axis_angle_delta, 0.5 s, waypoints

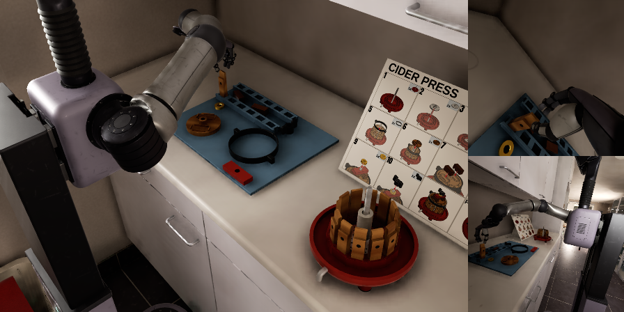R 552 213 127, 0 0 -100, 100 -1 0, 22, tips 12 22 104, 20 56 106, 5 57 105, -9 34 56. Base. Camera -233 -891 868, 46 63 -63, 78 -63 -7

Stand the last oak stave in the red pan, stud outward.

position: 0.0 0.0 -2.4; rotation: -0.46 -0.49 -0.74 0.7; gripper: 1.1; thumb: 0.0 0.5 0.0; index: 0.0 -0.8 0.0; middle: 0.0 -0.7 0.0; ring: 0.0 0.0 0.0
base: 0.0 0.0 0.0
